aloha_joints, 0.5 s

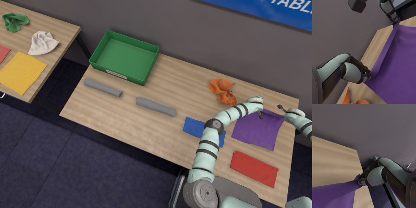R joints 101 30 -122 56 98 -71 127, 683 -223 86, 6 -6 -100, 67 -74 9, 0, tips 10 31 106, 15 38 104, 2 40 106. L joints 82 20 -70 50 72 -50 42, 683 -5 87, 8 -4 -100, -90 43 -9, 0, tips 13 -31 105, 19 -43 106, 4 -43 106. Torso joints 245. Base. Camera 102 427 1122, 32 13 -94, 37 -93 0
[1.429, 0.353, -1.229, 0.869, 1.261, -0.870, 0.734, 0.00, 0.013, -0.031, 0.105, 0.019, -0.043, 0.106, 0.004, -0.043, 0.106, 1.762, 0.526, -2.126, 0.977, 1.702, -1.233, 2.214, 0.00, 0.010, 0.031, 0.106, 0.015, 0.038, 0.104, 0.002, 0.040, 0.106, 0.245, 0.000, 0.000, 0.000]

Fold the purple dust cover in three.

[1.435, 0.320, -1.220, 0.783, 1.251, -0.816, 0.678, 0.00, 0.015, -0.051, 0.097, 0.016, -0.030, 0.100, 0.004, -0.038, 0.103, 1.739, 0.485, -2.123, 0.888, 1.686, -1.232, 2.178, 0.00, 0.015, 0.054, 0.097, 0.016, 0.031, 0.101, 0.004, 0.033, 0.102, 0.245, 0.000, 0.000, 0.000]
